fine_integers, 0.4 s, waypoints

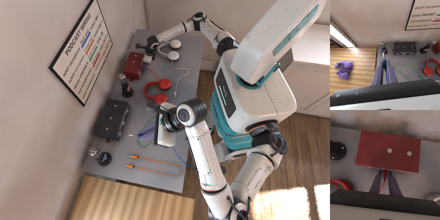R 482 -512 836, 30 -11 -95, -34 -94 0, 23. L 502 146 1237, 57 -11 -81, -20 -98 0, 13. Base. Camera 445 365 1854, -5 -45 -89, -99 15 -1
48177,-51239,83630,30027,-5296,4980,2251,50222,14615,123667,29193,-2991,9448,1268,0,0,0

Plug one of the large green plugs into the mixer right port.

46644,-49560,87582,30095,-3171,4732,2251,50202,14609,123687,29193,-2990,9446,0,-3,3,0
